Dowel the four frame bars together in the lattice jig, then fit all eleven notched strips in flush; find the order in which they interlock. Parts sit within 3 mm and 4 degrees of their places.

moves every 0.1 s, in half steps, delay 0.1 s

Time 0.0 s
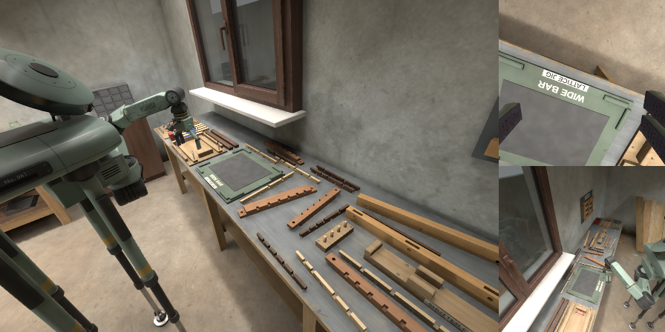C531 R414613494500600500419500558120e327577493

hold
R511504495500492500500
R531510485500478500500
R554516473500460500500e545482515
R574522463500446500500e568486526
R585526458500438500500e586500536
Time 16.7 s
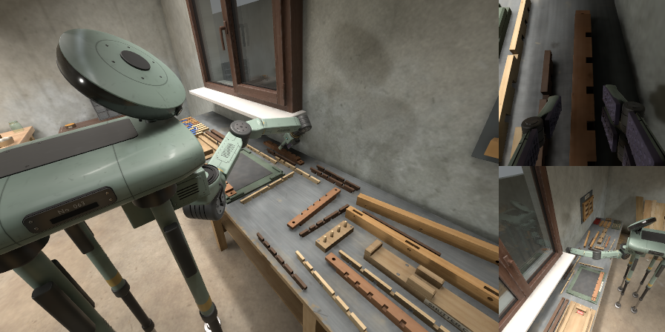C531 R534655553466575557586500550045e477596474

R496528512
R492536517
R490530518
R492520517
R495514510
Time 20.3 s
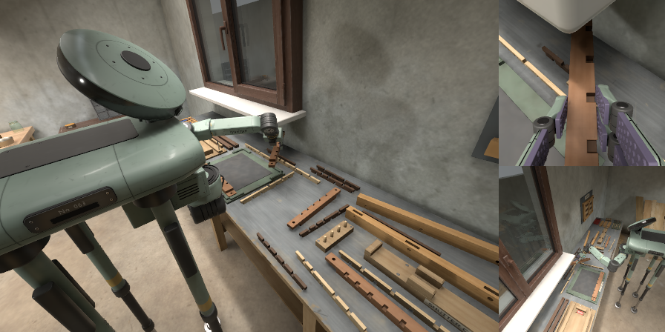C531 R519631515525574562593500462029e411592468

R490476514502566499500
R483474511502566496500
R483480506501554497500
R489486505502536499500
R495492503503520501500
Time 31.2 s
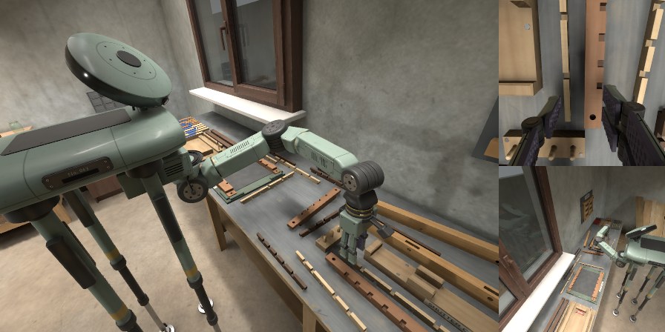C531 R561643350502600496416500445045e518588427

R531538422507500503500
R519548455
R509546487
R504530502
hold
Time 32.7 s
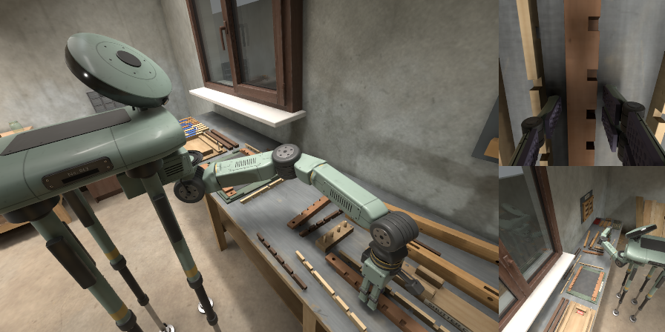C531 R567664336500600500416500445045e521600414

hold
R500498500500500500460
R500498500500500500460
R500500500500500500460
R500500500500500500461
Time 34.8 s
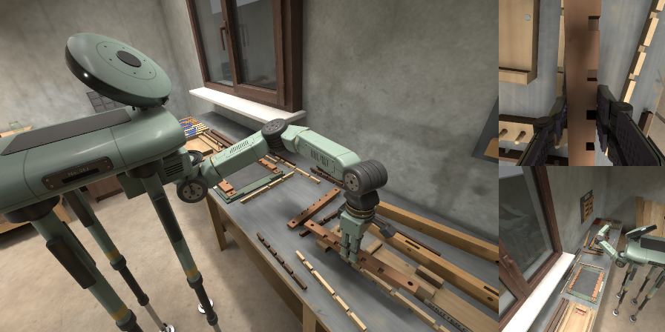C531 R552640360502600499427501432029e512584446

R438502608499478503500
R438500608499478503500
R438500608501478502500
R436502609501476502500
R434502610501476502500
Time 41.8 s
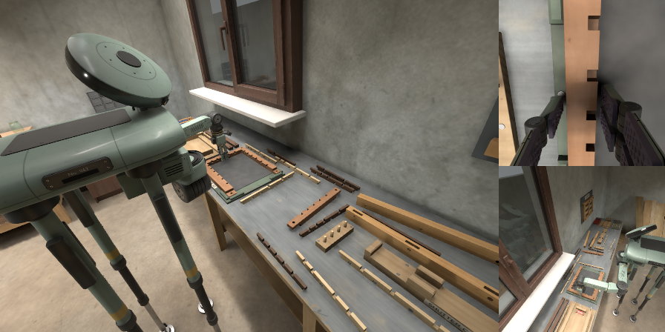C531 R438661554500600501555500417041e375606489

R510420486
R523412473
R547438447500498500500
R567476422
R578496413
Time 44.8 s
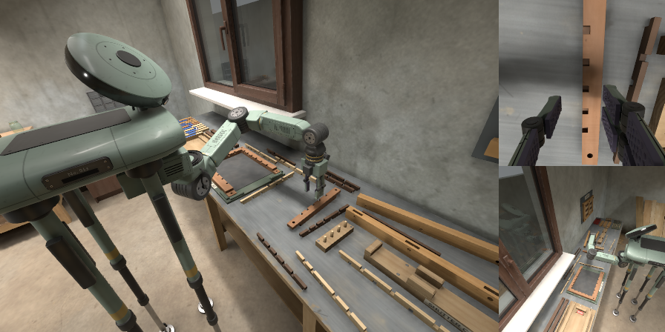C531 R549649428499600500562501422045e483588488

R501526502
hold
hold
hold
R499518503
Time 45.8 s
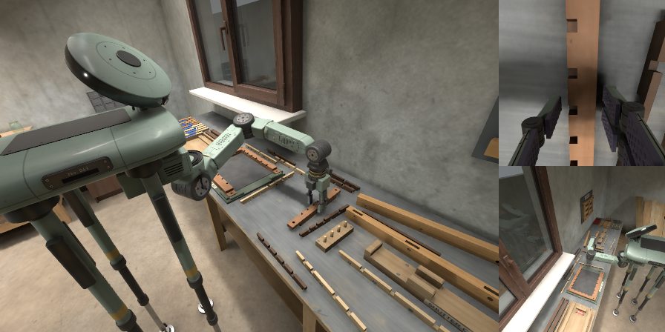C531 R550663428500600500562500422045e484593489

hold
R500502500
R500500500500500500460
R500500500500500500460
R500500500500500500460
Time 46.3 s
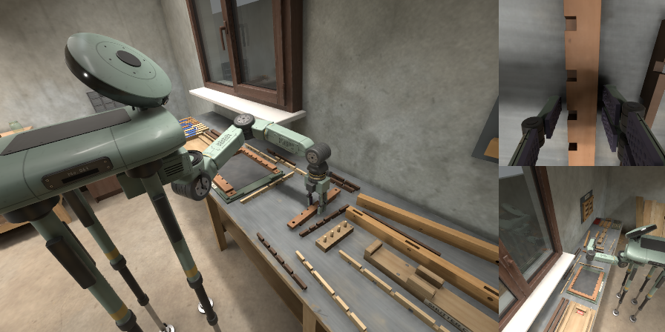C531 R550665428500600500562500422041e484594490

R500500500500500500460
R500500500500500500465
hold
hold
hold
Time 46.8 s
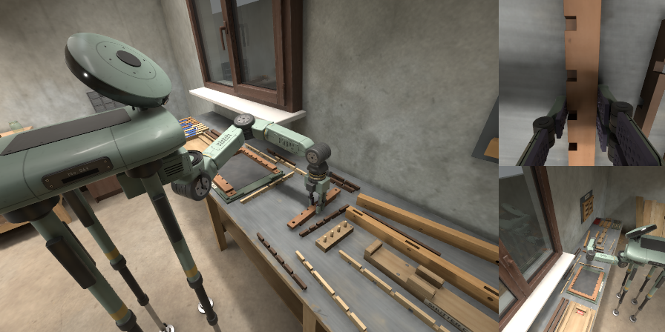C531 R550665428500600500562500422029e484594490

hold
hold
R500476500
R500446500
R498414501
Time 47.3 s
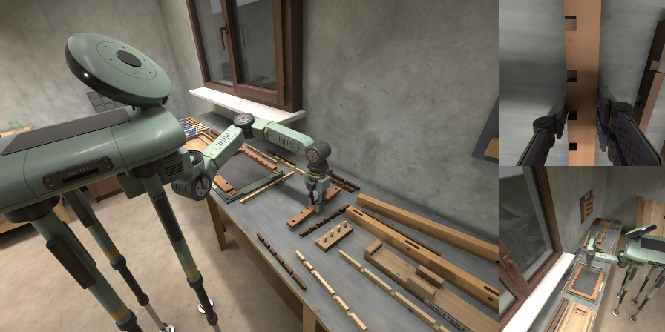C531 R550659428500600500562500422029e484591489

R493398507
R466412528e456466516
R439444553500502500500
R420474569502504499500
R410492575502504499500
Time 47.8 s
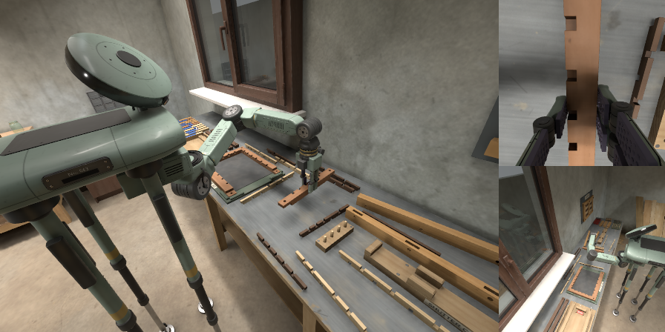C531 R538641438502600500561499421029e468583495

R409502574501504502500
R410502575501504502500
R407502577e381524532
R409500576500504500500
R409502576
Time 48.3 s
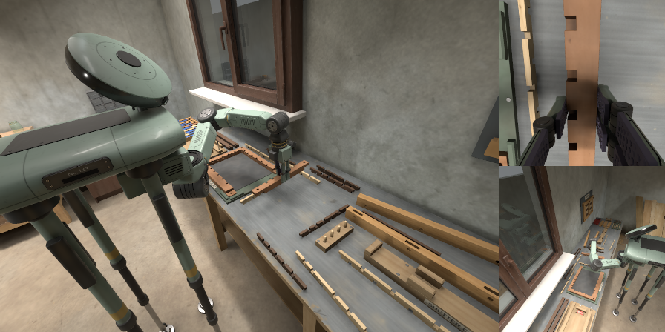C531 R514641458503600501558499419029e436588505

R410502575503504501500
R409502576503504501500
R412506574
R426528563500502500500
R445552548
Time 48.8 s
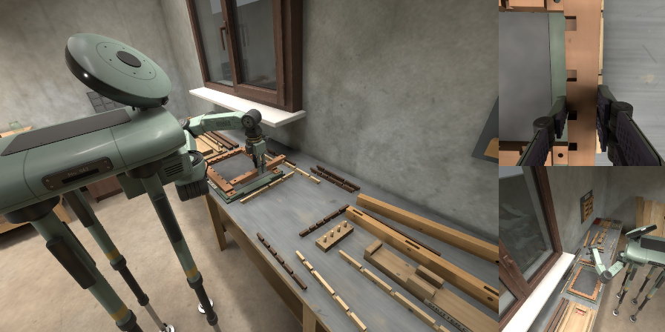C531 R491643477504600502556499417029e404598503

R470558528501502502500e459546495
R490548511
R500528500
R502508499
hold
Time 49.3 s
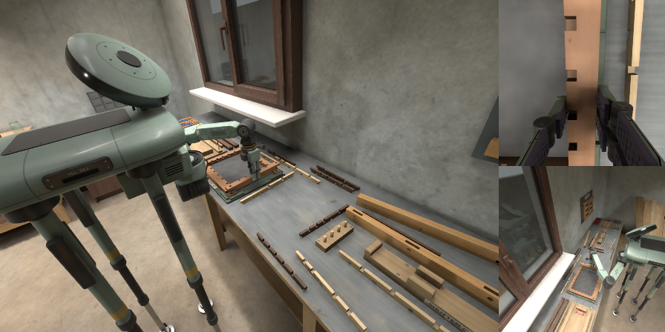C531 R487653481503600502555500417029e399605503

hold
R500500500
R500504500
R500508500
R500510500
R500510500
R500510500
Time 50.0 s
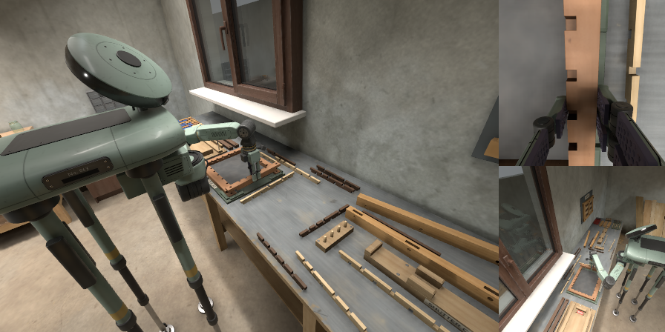C531 R487655481503600502555500417029e399606503

R500510500
R499510498
R496510498
R495508496
R496508498
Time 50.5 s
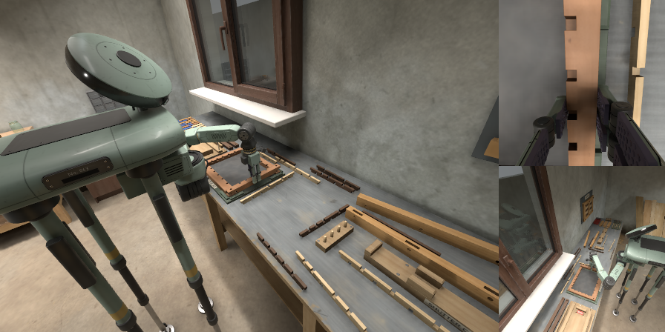C531 R487658481503600502555500417029e398607503

R499510498
R498512501498500501500
R500510504498500504500
R500508504498500504500
R500508504499500503500
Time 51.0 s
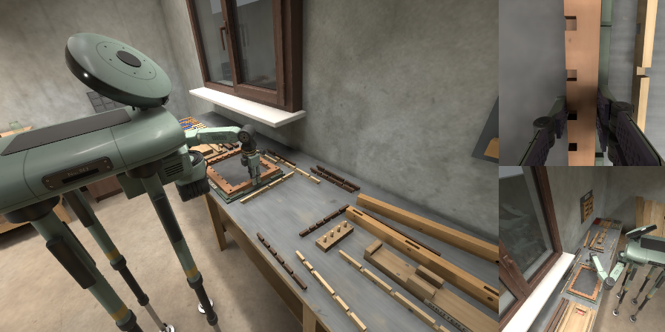C531 R487661481501600501555500416029e399608503

R499510503
R499510503
hold
hold
R498506501500500500512
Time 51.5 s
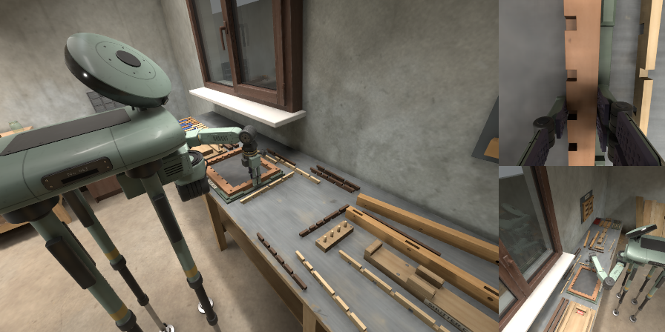C531 R487662481501600500555500416029e399609503

R500502500
hold
hold
hold
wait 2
R500472500
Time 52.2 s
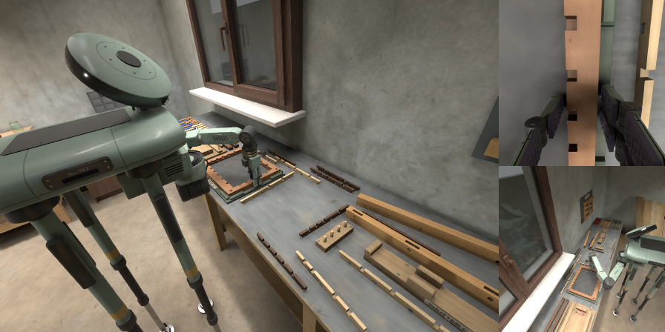C531 R487662481501600500555500417041e399609503

R501442497500500500480
R508416483
R522412463
R543440433
R560478408
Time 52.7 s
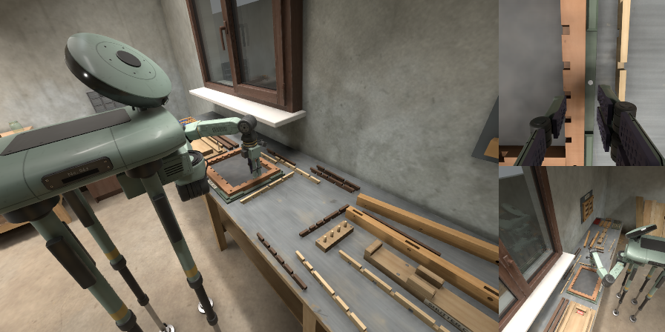C531 R490644476501600501555500417026e407597504

R568496394e620462514
R567500392e626464506
R564500396e626464494
R566502395e630466485
R567502392e632472474
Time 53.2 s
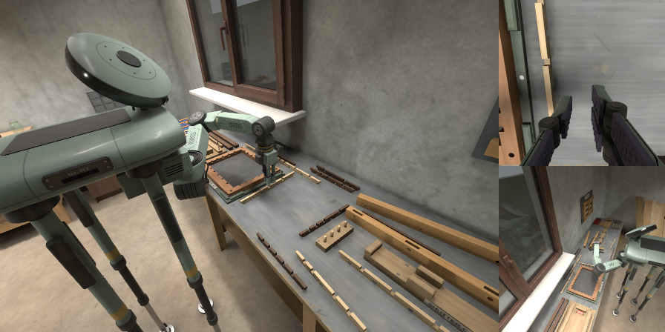C531 R507643448500600501555501417021e441586504

R565500393e639502469
R567500392e638510461
R566502395e624496446
R568500394e616486432
R568500394e617506427
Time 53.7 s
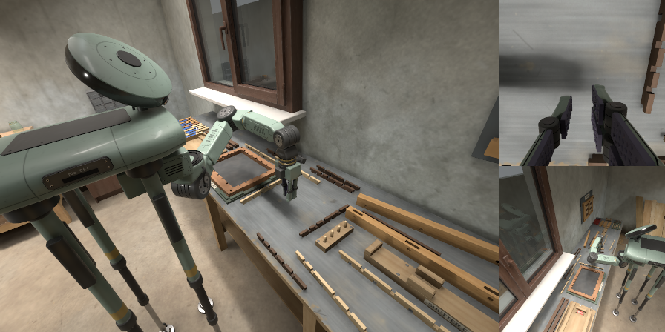C531 R525643419500600501555501417021e477584491

R567500396e611526425
R566502397e597516418
R564506399e582506413
R559510406
R545522432497498499500
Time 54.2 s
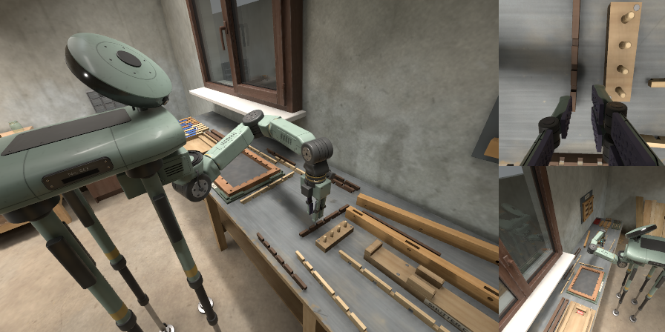C531 R543644391500600501555501416021e502587468

R524530463
R510522486499500498500
hold
hold
hold
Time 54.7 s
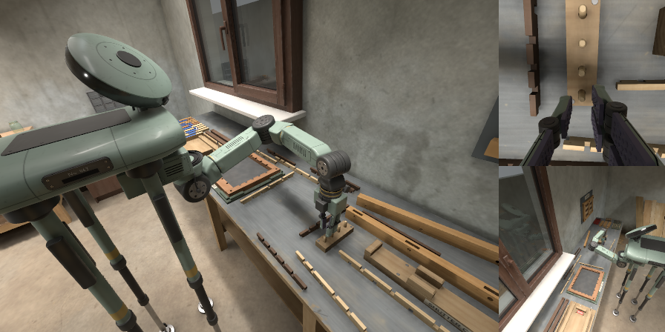C531 R548648383500600500556500417021e506589463

R500500500
R500502500
R500516500
R500530500
R500534500
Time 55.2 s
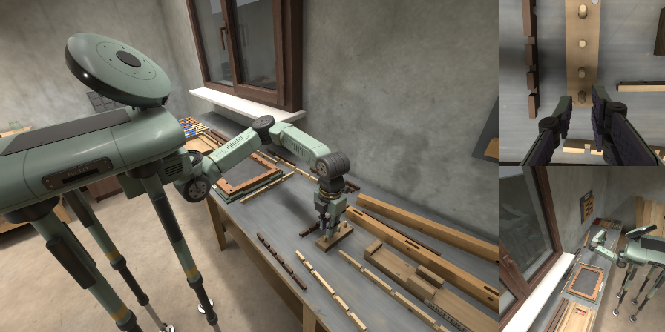C531 R548651383500600500556500417021e506590464

R500532500
R500524500
R500516500
R500508500
hold
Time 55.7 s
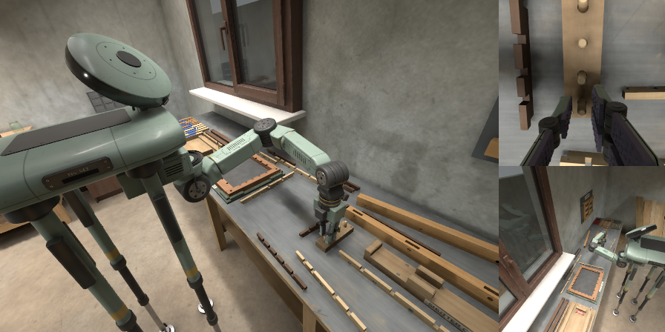C531 R548657383500600500555500417021e507593464

hold
R500500500500500500478
hold
hold
hold
hold
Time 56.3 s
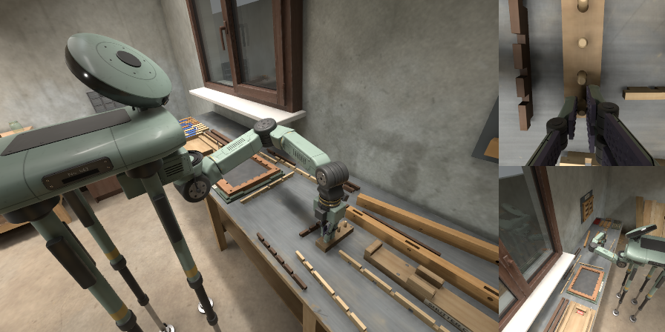C531 R548657383500600500555500417009e507593464

hold
hold
hold
hold
hold
R500472500
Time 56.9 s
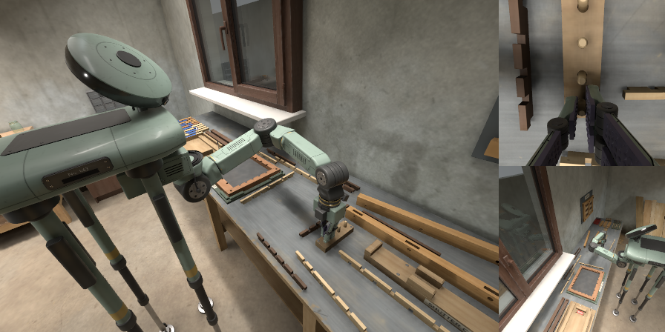C531 R548657383500600500555500417008e507593464

R500442500
R500410500
R498390504500502500500
R492384517500504500500
R483400537501508502500e473466517
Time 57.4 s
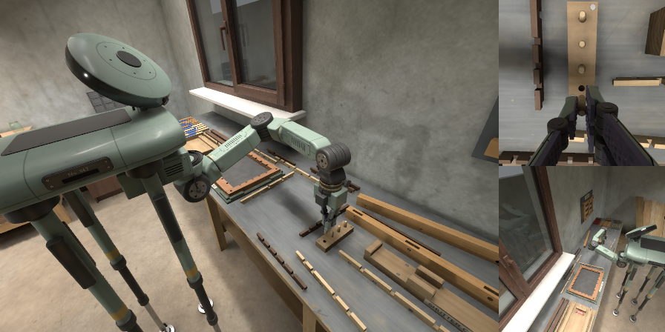C531 R547636384501600500555499416008e503582464

R471438570501518502500
R460476598501524502500
R454496614501526502500
R452502615501528502500
R452504615501528502500e424538583
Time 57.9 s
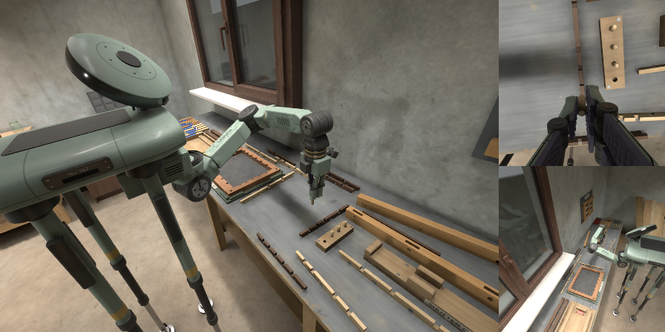C531 R538625407501600500538500408008e487583483

R453504617501528502500e417538578
R453502617501528502500e399510565
R452502615501528502500e390502557
R452502615501528502500e386500548
R453502612501526502500e383492536
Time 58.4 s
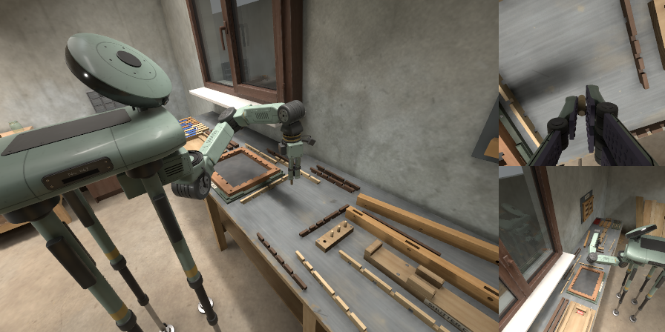C531 R525625438501600500513499401008e459588501

R453500612501526502500e385496527
R452500615501528502500e391500519
R454502614501528502500e396502511
R453502617502528499500e394492500
R451500618502528499500e405502498
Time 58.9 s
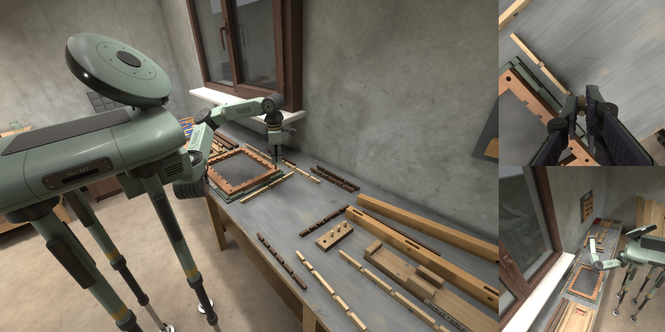C531 R512625468500600499488499401008e429587505

R452498615501528502500e415496492
R454500611501528502500e430500490
R454500611503528501500e436490484
R454502614502528499500e445498487
R454500611500526500500e458508493
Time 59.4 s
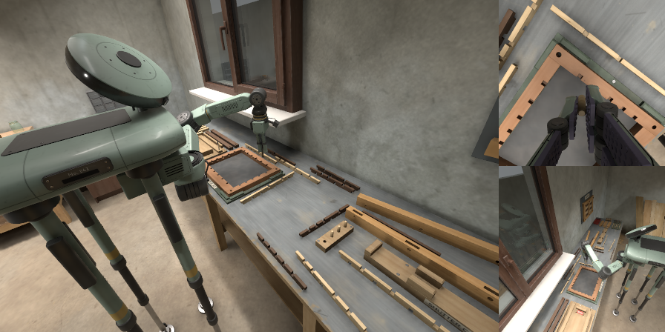C531 R499625500500600500463500407008e410587502

R454500614501528502500e465496489
R454500614503528501500e475496490
R454500614503528501500e485510498
R454500614502528499500e496516505
R455500613502528499500e499496498
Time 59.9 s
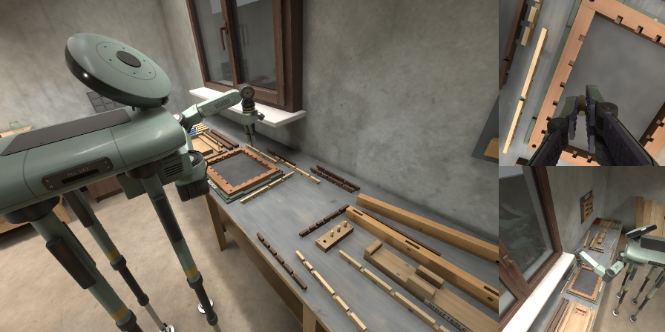C531 R486625530500600499441499420008e404589501

R455500616503528501500e511484498
R455500613503528501500
R457502612503528501500
R459518608503526501500
R463536599503524501500
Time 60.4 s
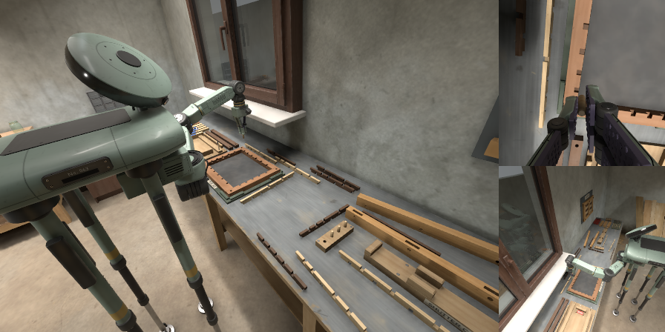C531 R473625561500600499422500437008e410589503

R480572562503516501500
R494596525
R503590505
R504560500
R503528498
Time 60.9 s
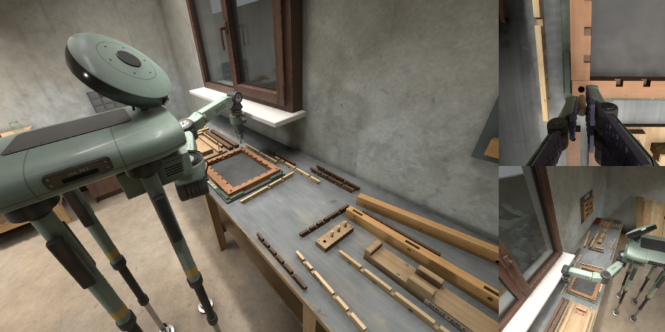C531 R469645572500600500417500445008e410599505

hold
hold
hold
hold
R500504500
R500508500
